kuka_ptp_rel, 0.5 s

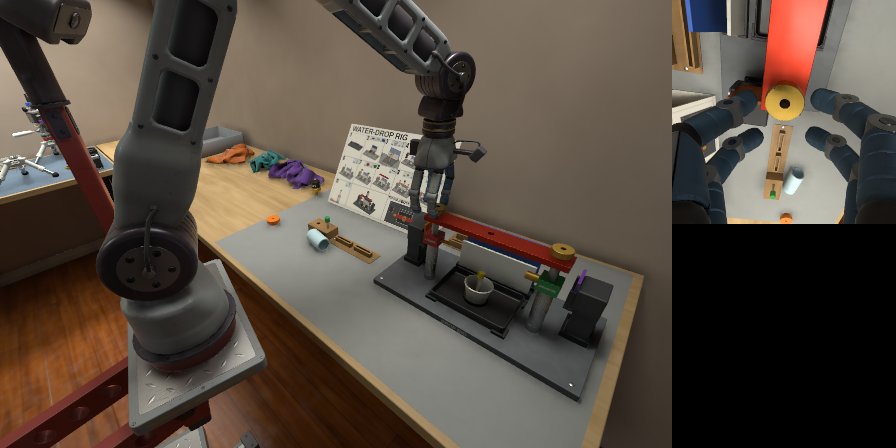R joints 9 22 104 0 54 148, 821 -83 976, 1 0 -100, -92 -39 -1, 43, tips 19 -29 147, 18 30 146, -18 27 146, -18 -27 146. Torso joints 353. Base. Camera 355 -488 1291, 42 75 -52, 85 -52 -6

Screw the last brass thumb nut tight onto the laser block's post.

PTP_REL {A1 1.91, A2 -1.00, A3 1.60, A4 0.10, A5 -0.69, A6 -65.74}
GRIP(41.4)
